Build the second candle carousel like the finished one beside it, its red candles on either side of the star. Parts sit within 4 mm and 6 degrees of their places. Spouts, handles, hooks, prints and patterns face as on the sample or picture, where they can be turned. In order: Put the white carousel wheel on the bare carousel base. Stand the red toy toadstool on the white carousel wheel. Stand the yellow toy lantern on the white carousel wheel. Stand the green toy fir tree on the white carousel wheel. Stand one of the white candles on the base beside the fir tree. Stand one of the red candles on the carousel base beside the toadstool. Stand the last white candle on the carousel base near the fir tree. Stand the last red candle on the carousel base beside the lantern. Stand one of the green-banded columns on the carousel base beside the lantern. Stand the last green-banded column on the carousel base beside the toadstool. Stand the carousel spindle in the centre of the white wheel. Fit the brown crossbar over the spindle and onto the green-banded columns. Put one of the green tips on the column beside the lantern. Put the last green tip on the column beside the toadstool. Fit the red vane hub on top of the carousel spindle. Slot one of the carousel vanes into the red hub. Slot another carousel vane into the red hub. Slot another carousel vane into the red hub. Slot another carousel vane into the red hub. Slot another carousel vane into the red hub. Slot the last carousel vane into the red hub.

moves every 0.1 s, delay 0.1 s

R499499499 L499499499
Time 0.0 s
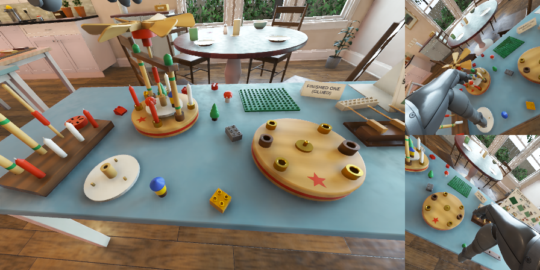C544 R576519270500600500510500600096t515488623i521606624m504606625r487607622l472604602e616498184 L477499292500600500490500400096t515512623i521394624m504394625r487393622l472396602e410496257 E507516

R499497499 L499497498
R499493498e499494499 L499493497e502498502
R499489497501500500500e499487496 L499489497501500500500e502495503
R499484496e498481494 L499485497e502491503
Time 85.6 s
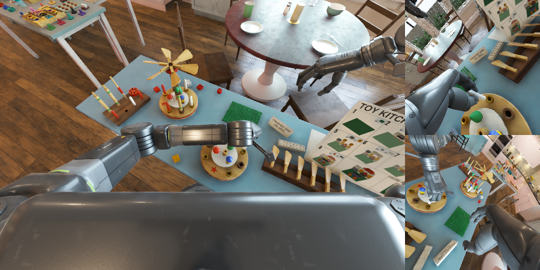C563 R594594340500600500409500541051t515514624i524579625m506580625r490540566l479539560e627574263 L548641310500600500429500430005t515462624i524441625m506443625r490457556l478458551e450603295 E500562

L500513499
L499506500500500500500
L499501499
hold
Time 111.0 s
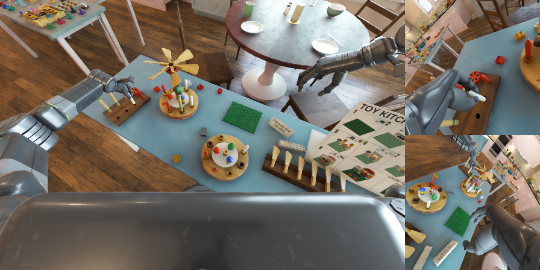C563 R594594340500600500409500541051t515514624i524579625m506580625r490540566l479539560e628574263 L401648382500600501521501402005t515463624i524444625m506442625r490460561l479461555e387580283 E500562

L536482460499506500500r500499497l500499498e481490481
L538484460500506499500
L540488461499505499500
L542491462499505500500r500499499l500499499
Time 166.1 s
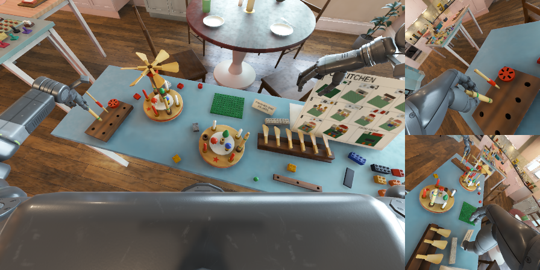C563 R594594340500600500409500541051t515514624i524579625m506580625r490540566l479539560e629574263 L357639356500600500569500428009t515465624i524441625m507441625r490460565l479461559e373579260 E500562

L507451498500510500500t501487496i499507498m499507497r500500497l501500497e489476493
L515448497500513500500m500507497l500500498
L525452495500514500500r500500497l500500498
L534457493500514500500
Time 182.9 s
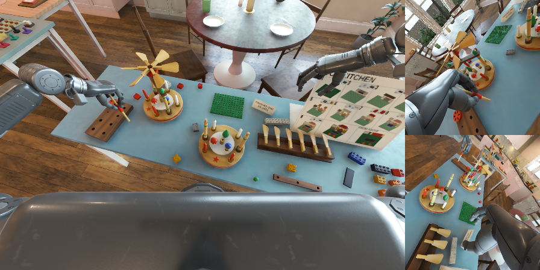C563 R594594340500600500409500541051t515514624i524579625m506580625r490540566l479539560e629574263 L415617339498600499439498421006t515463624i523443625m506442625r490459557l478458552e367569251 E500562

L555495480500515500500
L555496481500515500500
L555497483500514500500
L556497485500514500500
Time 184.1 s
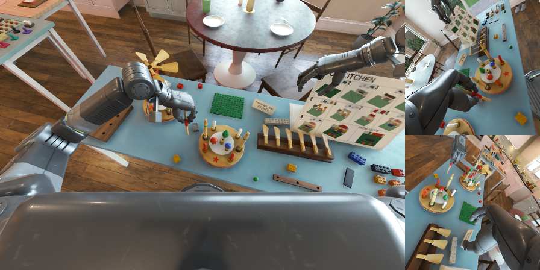C563 R594594340500600500409500541051t515514624i524579625m506580625r490540566l479539560e628574263 L486615321496600499405496470006t515463624i523443625m506442625r490457556l478458551e398592286 E500562

L556507497500514500500
L556509498500513499500
L549512499500511499500
L541514499501510500500
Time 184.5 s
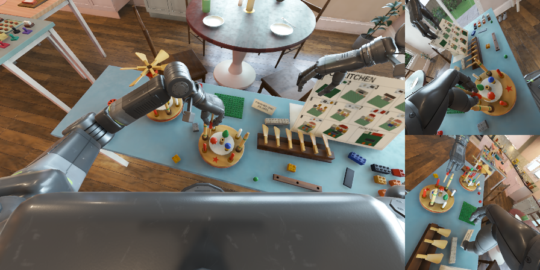C563 R594594340500600500409500541051t515514624i524579625m506580625r490540566l479539560e628574263 L510618321495600499401495490006t515463624i523443625m506442625r490457556l478458551e419594297 E500562

L526516499501507500500
L512515499501505499500
L502510499
L500505499
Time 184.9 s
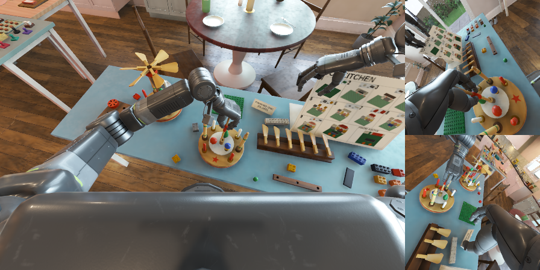C563 R594594340500600500409500541051t515514624i524579625m506580625r490540566l479539560e627574263 L523625321495600501400495501006t515463624i523443625m506442625r490457556l478458551e430596299 E500562

hold
L499500499
hold
hold
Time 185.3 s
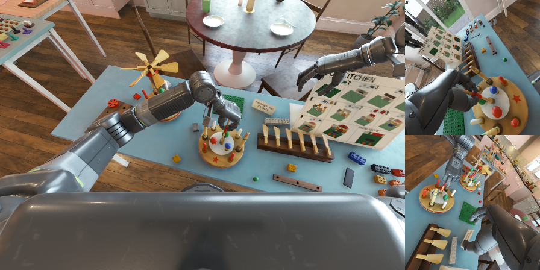C563 R594594340500600500409500541051t515514624i524579625m506580625r490540566l479539560e628574263 L523627321496600501400496502006t515463624i523443625m506442625r490457556l478458551e430597299 E500562

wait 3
L498499499
hold
L498499499
hold
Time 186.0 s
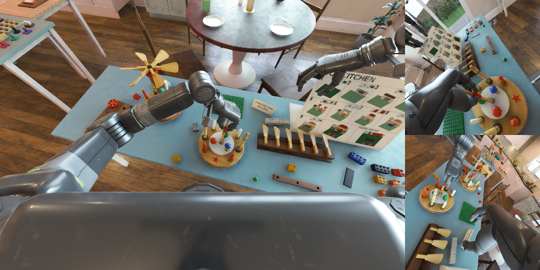C563 R594594340500600500409500541051t515514624i524579625m506580625r490540566l479539560e628574263 L523627321496600501400496502006t515463624i523443625m506442625r490457556l478458551e430597299 E500562

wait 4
L498500499500500498500
L498500499501500497500
L498500499501500497500
L498499499501500497500
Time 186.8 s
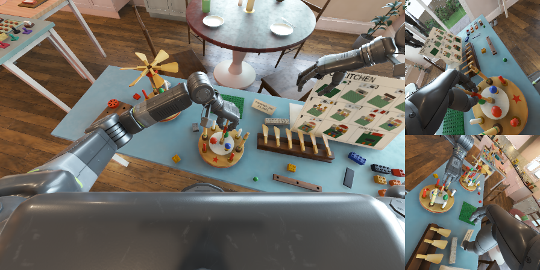C563 R594594340500600500409500541051t515514624i524579625m506580625r490540566l479539560e628574263 L522627321498600501400498502006t515463624i523443625m506442625r490457556l478458551e429598298 E500562

L498501499
L499502499
L499503499
L499503499
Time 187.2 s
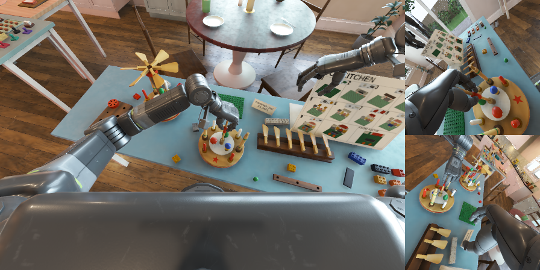C563 R594594340500600500409500541051t515514624i524579625m506580625r490540566l479539560e628574263 L522628321500600502400500502006t515463624i523443625m506442625r490457556l478458551e428599297 E500562

L499503499
L499503499
L499504499
L498505499
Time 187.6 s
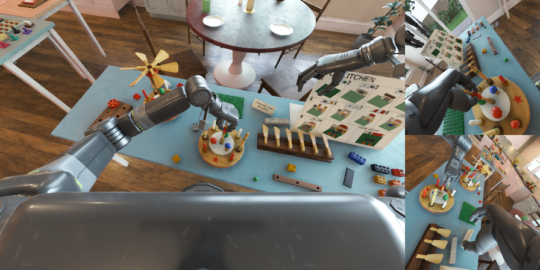C563 R594594340500600500409500541051t515514624i524579625m506580625r490540566l479539560e628574263 L523629321500600502400500502006t515463624i523443625m506442625r490457556l478458551e428599296 E500562

L498505499
L498505499
L498505499
hold
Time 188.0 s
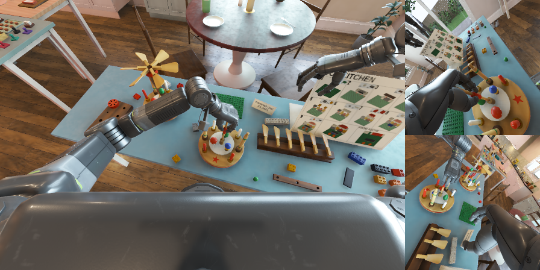C563 R594594340500600500409500541051t515514624i524579625m506580625r490540566l479539560e628574263 L523630321501600502400501502006t515463624i523443625m506442625r490457556l478458551e428600296 E500562

hold
hold
L498506499
L497509499
L497510499
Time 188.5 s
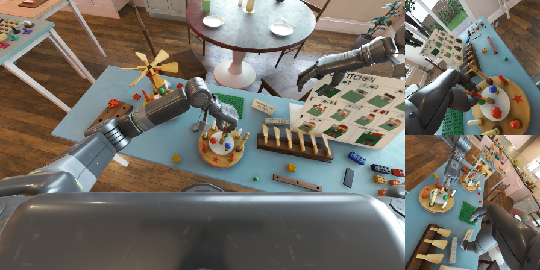C563 R594594340500600500409500541051t515514624i524579625m506580625r490540566l479539560e628574263 L522631321501600502400501502006t515463624i523443625m506442625r490457556l478458551e427600296 E500562

L497511499
L497511499
L497511499
L497511499
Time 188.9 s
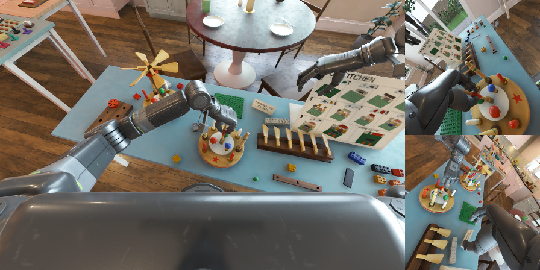C563 R594594340500600500409500541051t515514624i524579625m506580625r490540566l479539560e628574263 L522633321501600502400501502006t515463624i523443625m506442625r490457556l478458551e427601295 E500562

L498511499
L498511500
L498511500
L498511499
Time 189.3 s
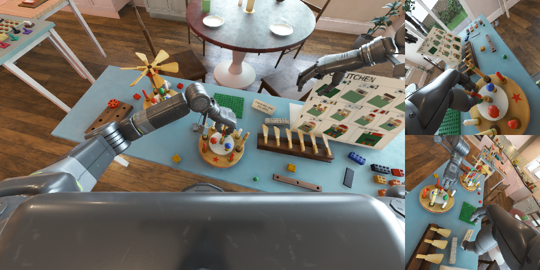C563 R594594340500600500409500541051t515514624i524579625m506580625r490540566l479539560e628574263 L522636321501600502400501502006t515463624i523443625m506442625r490457556l478458551e427602294 E500562

L498512499
L498512499
hold
hold
L498505499t501494498i500502499m500502499
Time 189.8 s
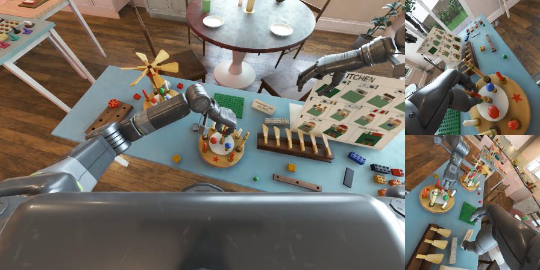C563 R594594340500600501409500541051t515514624i524579625m506580625r490540566l479539560e628574264 L522636321501600503400501502005t515463624i523444624m506443624r490457556l478458551e427602294 E500562

L499500499t500499500i500500501m500500501
L500500500t500501500i500499500m500499500
Lt500502500i500499500m500498500
Lt500502500i500498500
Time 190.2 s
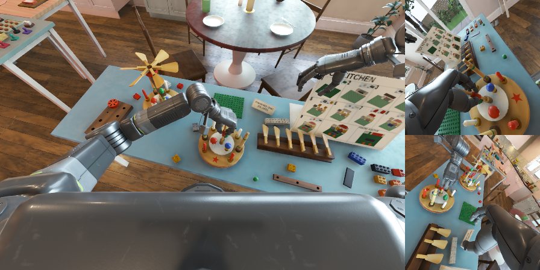C563 R594594340500600500409500541051t515514624i524579625m506580625r490540566l479539560e628574263 L522636321500600502400500502008t515465624i524442625m506442625r490457556l478458551e427602294 E500562

Lt500502500i500497500m500497500
Lt500509500i500490500m500491500r500500503l501502502
Lr500501504l500501503
Lr500502507l501502506
Lm500497501l500501504
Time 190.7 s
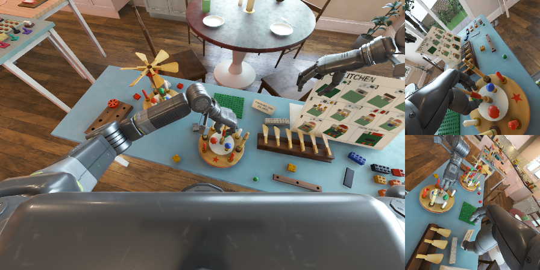C563 R594594340500600500409500541051t515514624i524579625m506580625r490540566l479539560e628574263 L522636321500600502400500502024t515473624i524434625m506434625r490458559l479459553e427602294 E500562

L499498499r500499503
L499487499r500500502l500500502
L499474499r500500502
L499458499l500500502
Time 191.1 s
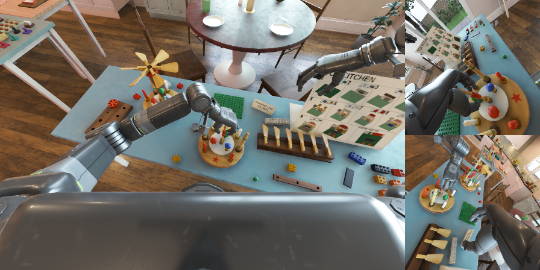C563 R594594340500600500409500541051t515514624i524579625m506580625r490540566l479539560e628574263 L522635321500600502400500502029t515475624i524432625m506431625r490459564l478460557e427601294 E500562

L500449499r500501501
L500445499
L499446499l501501501
L499451499
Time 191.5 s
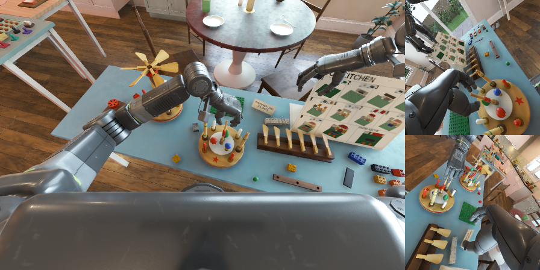C563 R594594340500600500409500541051t515514624i524579625m506580625r490540566l479539560e628574263 L522616321500600502400500502029t515475624i524432625m506431625r490460566l478460559e429594301 E500562

L499461499
L499473499
L499482499
L499492499
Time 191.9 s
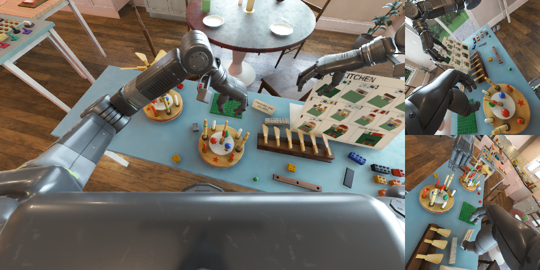C563 R594594340500600500409500541051t515514624i524579625m506580625r490540566l479539560e628574263 L522599321500600502400500502029t515475624i524432625m506431625r490460566l479461560e431586306 E500562

hold
hold
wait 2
B500499497
B502498490
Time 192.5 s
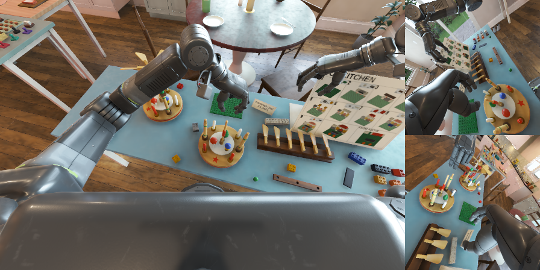C563 R594594340500600500409500541051t515514624i524579625m506580625r490540566l479539560e628574263 L522597321500600502400500502029t515475624i524432625m506431625r490460566l479461560e431585306 E500562

B504495478
L500499499 B505492466
B506489455
B508487445
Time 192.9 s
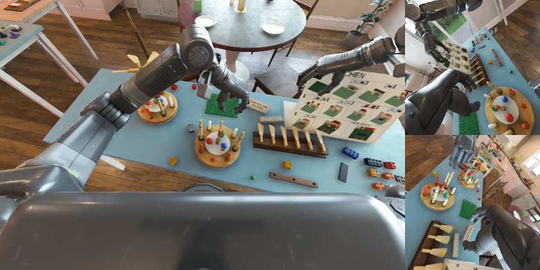C563 R594594340500600500409500541051t515514624i524579625m506580625r490540566l479539560e629574263 L523597321500600502400500502029t515475624i524432625m506431625r490460566l479461560e432585306 E500562

B510485437
B510483430
B511481425
B511481421
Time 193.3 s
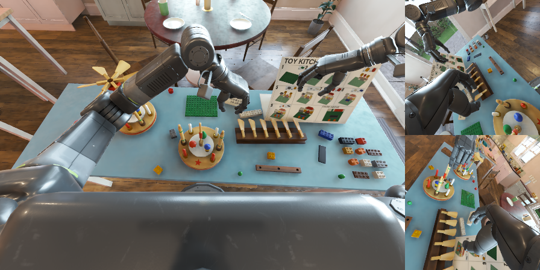C563 R594594340500600500409500541051t515514624i524579625m506580625r490540566l479539560e628574263 L523597321500600502400500502029t515475624i524432625m506431625r490460566l479461560e432584306 E500562

B511481421
B511480419
B511481422
B511482426
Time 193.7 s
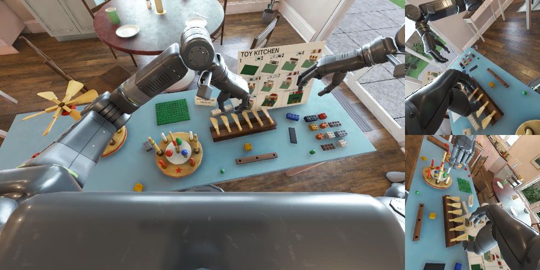C563 R594594340500600500409500541051t515514624i524579625m506580625r490540566l479539560e628574263 L523597321500600502400500502029t515475624i524432625m506431625r490460566l479461560e432584306 E500562

B510484430
B509485439
B508487447
B506490457
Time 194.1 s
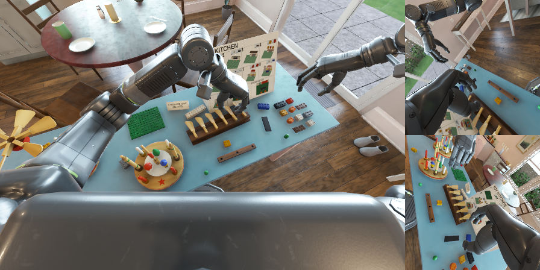C563 R594594340500600500409500541051t515514624i524579625m506580625r490540566l479539560e628574263 L522597321500600502400500502029t515475624i524432625m506431625r490460566l479461560e431585306 E500562

B504493468
B503495479
B502498491
hold
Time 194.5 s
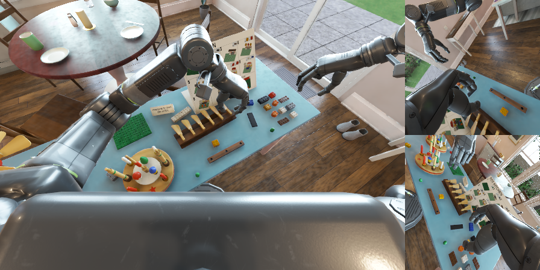C563 R593594340500600501409500541051t515514624i524579625m506580625r490540566l479539560e627574263 L522597321500600502400500502029t515475624i524432625m506431625r490460566l479461560e431585306 E500562

hold
hold
hold
hold
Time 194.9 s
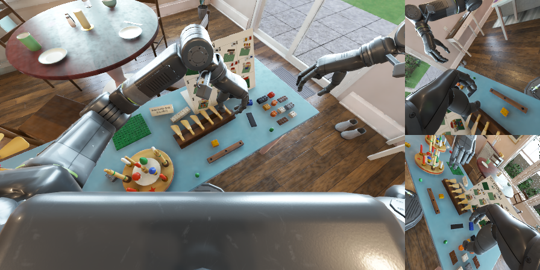C563 R594594340500600500409500541051t515514624i524579625m506580625r490540566l479539560e628574263 L522597321500600502400500502029t515475624i524432625m506431625r490460566l479461560e432585306 E500562

L501493495500504500500t500505500i500494501m501495500
L504488491500508500500t500507500i500492501m501493500
L510496482500512500500i500494500
L515510474500515500500
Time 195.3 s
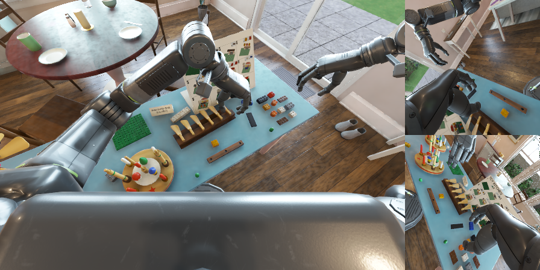C563 R594594340500600500409500541051t515514624i524579625m506580625r490540566l479539560e628574263 L523595319500600502400500507038t515479624i524427626m507426626r490460566l479461560e433583307 E500562

L516527473500518500500
L513537479500520500500
L508546487499520500500
L503550495499520500500
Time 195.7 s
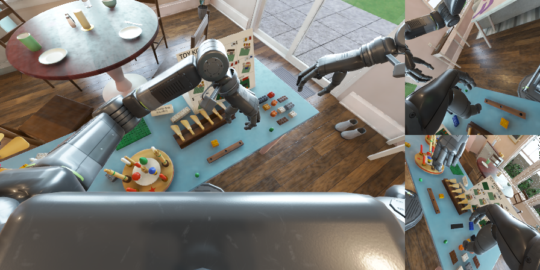C563 R594594340500600500409500541051t515514624i524579625m506580625r490540566l479539560e628574263 L530604310500600502405500531043t515482624i524424625m507424626r490460566l479461560e438588306 E500562

L500552501500520500500
L498552505500520500500
L497553507500519500500
L496555507500519500500
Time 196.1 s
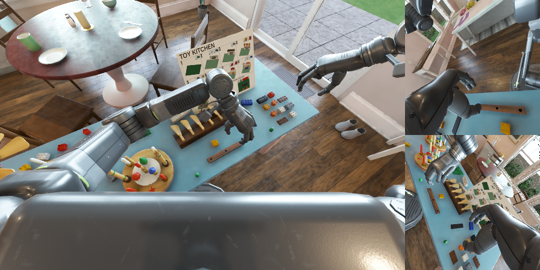C563 R594594340500600500409500541051t515514624i524579625m506580625r490540566l479539560e628574263 L531626310500600501418500557043t515482624i524424625m507424626r490460566l479461560e442595302 E500562

L496557506500520500500
L496555506500519499500
L497551504501517499500e523500498
L498545502501514500500e522493502
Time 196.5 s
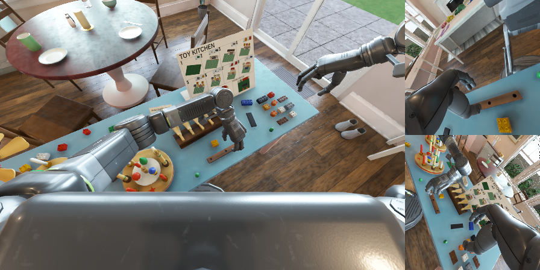C563 R594594340500600500409500541051t515514624i524579625m506580625r490540566l479539560e628574263 L529650313500600499437501578043t515482624i524424625m507424626r490460566l479461560e449599298 E500562

L499532501501510500500e519492503
L499522501501506500500e515497500
L499511500
L499505499
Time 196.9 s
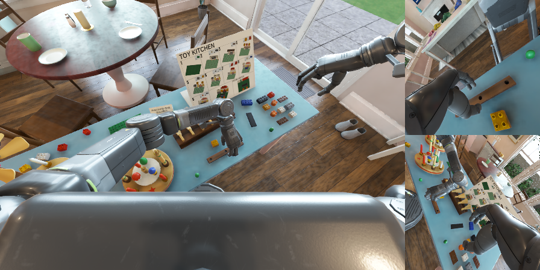C563 R594594340500600500409500541051t515514624i524579625m506580625r490540566l479539560e627574263 L529665313500600500450500587043t515482624i524424625m507424626r490460566l479461560e456597299 E500562

hold
L499500499
hold
hold
hold
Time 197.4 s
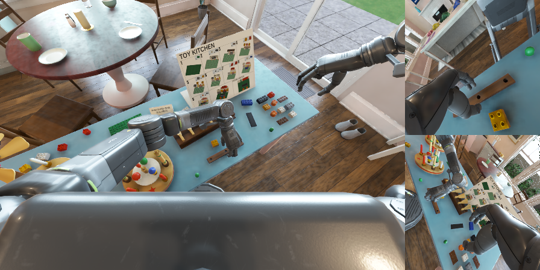C563 R594594340500600500409500541051t515514624i524579625m506580625r490540566l479539560e628574263 L529667314500600500450500587043t515482624i524424625m507424626r490460566l479461560e457597298 E500562

L500503499
L500507499
L499511498
L499511498t500496500i500502500m500503500
L499509499t500494500i500505500m500506500
